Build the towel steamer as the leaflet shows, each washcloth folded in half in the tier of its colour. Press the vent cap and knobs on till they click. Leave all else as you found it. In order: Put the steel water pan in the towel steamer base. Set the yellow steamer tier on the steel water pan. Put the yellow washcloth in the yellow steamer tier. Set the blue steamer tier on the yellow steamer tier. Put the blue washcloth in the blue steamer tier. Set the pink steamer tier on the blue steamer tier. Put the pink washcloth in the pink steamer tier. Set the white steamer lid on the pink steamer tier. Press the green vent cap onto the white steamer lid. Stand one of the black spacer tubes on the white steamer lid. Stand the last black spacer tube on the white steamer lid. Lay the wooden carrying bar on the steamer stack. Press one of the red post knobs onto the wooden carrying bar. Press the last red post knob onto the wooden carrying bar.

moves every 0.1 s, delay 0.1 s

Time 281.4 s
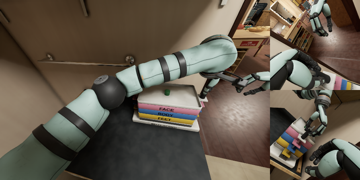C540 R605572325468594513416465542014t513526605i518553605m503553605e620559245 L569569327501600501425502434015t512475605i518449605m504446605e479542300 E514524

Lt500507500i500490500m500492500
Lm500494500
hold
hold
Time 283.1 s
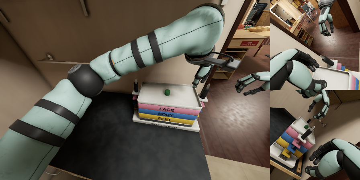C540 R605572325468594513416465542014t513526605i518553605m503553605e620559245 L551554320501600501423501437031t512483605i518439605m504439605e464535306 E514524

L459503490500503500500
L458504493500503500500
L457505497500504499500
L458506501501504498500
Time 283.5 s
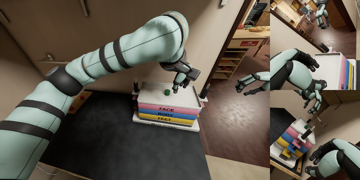C540 R605572325468594513416465542014t513526605i518553605m503553605e620559245 L534556317502600502420503440031t512483605i518439605m504439605e447538309 E514524

L458507503501504498500
L459508504501505498500
L459509505501505498500
L459509506501505497500
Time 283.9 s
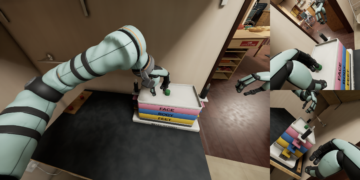C540 R605572325468594513416465542014t513526605i518553605m503553605e620559245 L517559319506600504416507446031t512483605i518439605m504439605e427544309 E514524

L459508505501505497500e460522486
L458508505501505498500e460520483
L459508505502504498500e462517481
L460509506502505497500
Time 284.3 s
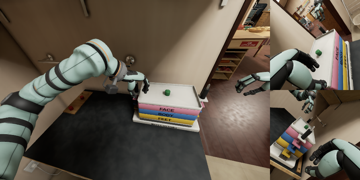C540 R606572325468594513416465542014t513526605i518553605m503553605e620559245 L499563322511599505413513453031t512483605i518439605m504439605e409552303 E514524

L462511508502505497500
L464514511502505496500
L470520515503505495500
L477525518503505495500
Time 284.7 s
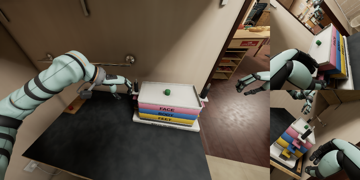C540 R606572325468594513416465542014t513526605i518553605m503553605e620559245 L483569327518598508411520460031t512483605i518439605m504439605e393559292 E514524

L484529521503506494500
L488530523504506494500e504538491
L490530523505505494500
L491531523505504493500
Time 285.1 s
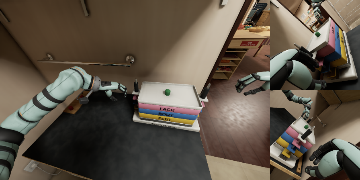C540 R606572325468594513416465542014t513526605i518553605m503553605e620559245 L477582337528595510410530469031t512483605i518439605m504439605e390573285 E514524

L491531523504505493500
L491529522504505494500
L492523518504504495500
L495516512503502496500
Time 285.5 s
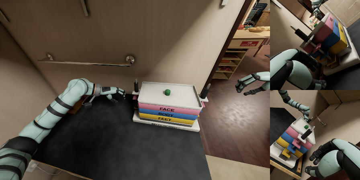C540 R606572325468594513416465542014t513526605i518553605m503553605e621559245 L474596347539591513412541477031t512483605i518439605m504439605e394586282 E514524

L498508506502501499500
L499501501
hold
hold
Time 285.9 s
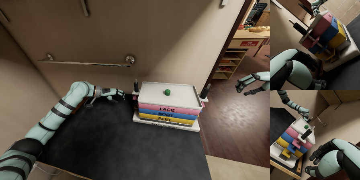C540 R606572325468594513416465542014t513526605i518553605m503553605e620559245 L473599350541590514412543480031t512483605i518439605m504439605e397590282 E514524

hold
hold
L500498499
L501498499
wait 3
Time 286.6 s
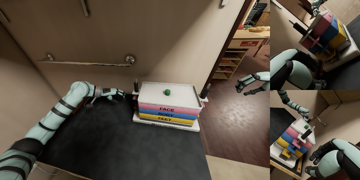C540 R606572325468594513416465542014t513526605i518553605m503553605e620559245 L473599350541590514412543480031t512483605i518439605m504439605e397590282 E514524

Lt504499500i500497500m500499501
Lt524488498i501481499m499490502
Lt541470488i502462492m499471503
Lt541453474i503453484m500446490
Lt521445463i503462481m500445480
Lt499453465i502479486m501461479
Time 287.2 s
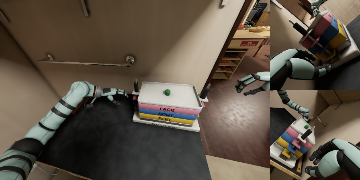C540 R606572325468594513416465542014t513526605i518553605m503553605e620559245 L473599350541590514412543480039t550460597i520405600m503411608e397590282 E514524

Lt488471479i501490491
Lt493490493i500499499m500496496
Lt494504505i495516512m499518512
Lt493517510i492544522m499559516
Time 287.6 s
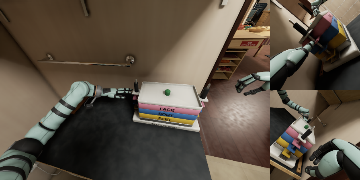C540 R606572325468594513416465542014t513526605i518553605m503553605e620559245 L473599350541590514412543480024t551415563i522384586m504373588e397590282 E514524

Lt484529510i494567518m501584489
Lt475538502i497558508m502571466
Lt476532495m502537461
Lt483523496i499514498
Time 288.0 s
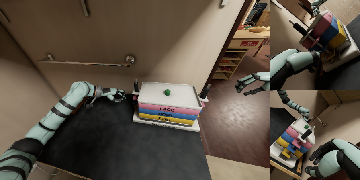C540 R606572325468594513416465542014t513526605i518553605m503553605e620559245 L473599350541590514412543480000t537439574i514442608m504454587e397590282 E514524

Lt492511496i500504499
Lt495505499i500502499m500501496
L502499501t498502498i500504499
L506501505t498501499i500502499
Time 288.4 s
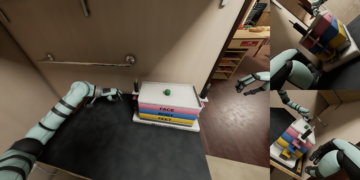C540 R606572325468594513416465542014t513526605i518553605m503553605e620559245 L473599350541590514412543480000t520461569i514457605m505463565e397590282 E514524

L511504510t499501499
L515506514i500501500
L518507516i500501500
L519507516i500502500
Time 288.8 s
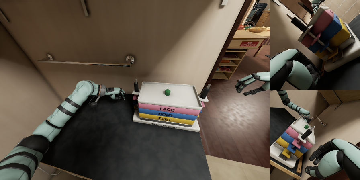C540 R606572325468594513416465542014t513526605i518553605m503553605e620559245 L478601354541590514412543480000t518463568i514459605m505464563e402591286 E514524

L519507516i500501500
L519506517
L520507516
L520508514
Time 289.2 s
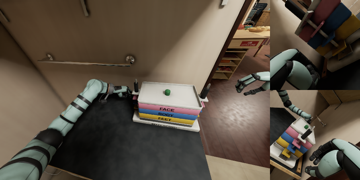C540 R606572325468594513416465542014t513526605i518553605m503553605e620559245 L486605362541590514412543480000t518463568i514460605m505464563e412591291 E514524

L521509512
L522509509
L521507506
L516505504
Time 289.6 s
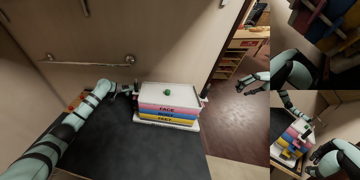C540 R605572325468594513416465542014t513526605i518553605m503553605e620559245 L496610367541590514412543480000t518463568i515460604m505464563e423591296 E514524

L509503502
L503500500
hold
hold
